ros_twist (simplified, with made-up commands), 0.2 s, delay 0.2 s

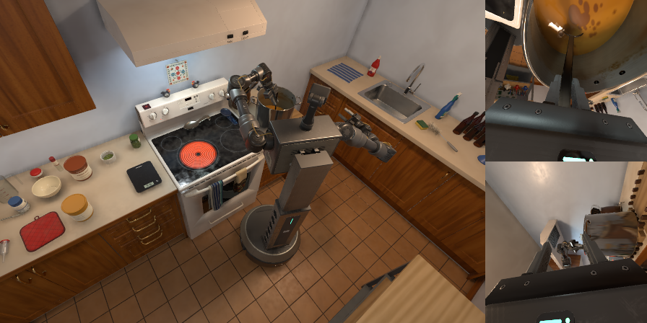R 418 -533 1174, 70 64 32, 29 16 -95, 60. L 543 -30 1226, -17 -48 -86, 64 -72 27, 21. Base. Camera -791 603 2302, 60 -20 -78, -22 -97 7

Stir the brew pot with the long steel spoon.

right_twist: {linear: {x: 0.000, y: 0.000, z: 0.000}, angular: {x: 0.00, y: 0.00, z: 0.00}}
right_gripper: {position: 0.060}
left_twist: {linear: {x: 0.087, y: -0.019, z: -0.023}, angular: {x: -0.05, y: -0.34, z: 0.07}}
left_gripper: {position: 0.000}
cmd_vel: {linear: {x: 0.000, y: 0.000}, angular: {z: 0.00}}
